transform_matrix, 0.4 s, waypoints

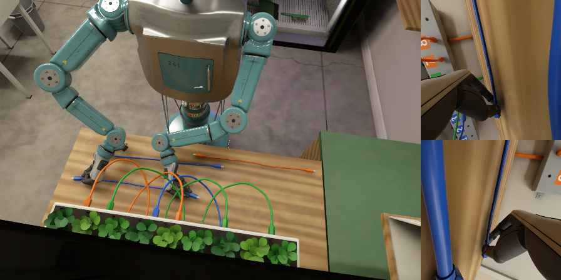R 537 -346 10, 24 -81 -54, 96 27 3, 0, tips 15 38 123, 16 57 124, 7 44 65. L 537 67 11, 27 80 -54, -95 30 -2, 0, tips 15 -37 124, 16 -55 126, 6 -44 69. Base. Camera 765 156 975, -44 -3 -90, -14 99 3
right matrix: -0.123 0.964 0.237 0.537 0.527 0.266 -0.807 -0.346 -0.841 0.026 -0.541 0.010; gripper: 0.000; thumb: 0.015 0.038 0.123; index: 0.016 0.057 0.124; middle: 0.007 0.044 0.065
left matrix: -0.147 -0.952 0.267 0.537 -0.523 0.304 0.796 0.067 -0.840 -0.023 -0.543 0.011; gripper: 0.000; thumb: 0.015 -0.037 0.124; index: 0.016 -0.055 0.126; middle: 0.006 -0.044 0.069
base: 0.000 0.000 0.000

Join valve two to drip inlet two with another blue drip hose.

right matrix: -0.126 0.966 0.225 0.537 0.528 0.257 -0.810 -0.348 -0.840 0.017 -0.542 0.014; thumb: 0.016 0.044 0.121; index: 0.017 0.049 0.122; middle: 0.007 0.045 0.063
left matrix: -0.151 -0.953 0.263 0.536 -0.524 0.303 0.796 0.068 -0.838 -0.018 -0.545 0.015; thumb: 0.017 -0.049 0.121; index: 0.018 -0.040 0.120; middle: 0.006 -0.044 0.065
